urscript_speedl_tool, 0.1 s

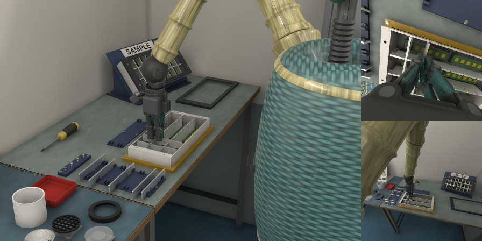R -71 725 1454, 1 100 0, 41 0 91, 3. Base. Camera 790, 1 42 91, 100 -2 0

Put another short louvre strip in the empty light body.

speedl(in_tool([0.002, 0.003, 0.019, 0.00, 0.00, 0.00]), a=5)
rq_move(255)
set_base([0.000, 0.000, 0.00])
